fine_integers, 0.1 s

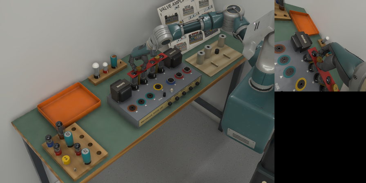R 614 -64 170, -1 -1 -100, 92 40 -1, 17, tips 11 30 124, 25 61 125, 6 64 126, -11 43 56, -22 42 51. Base. Camera -107 866 1175, 44 -56 -70, -79 -62 0
61403,-6361,17004,-17195,-26290,151,1730,1075,3042,12395,2540,6104,12507,577,6440,12594,-1050,4255,5581,-2200,4156,5074,0,0,0

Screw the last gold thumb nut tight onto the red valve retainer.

61446,-6552,17111,-17322,-26216,199,1897,1077,2898,12391,2523,6179,12505,576,6594,12589,-1024,4245,5574,-2158,4153,5071,0,0,-1
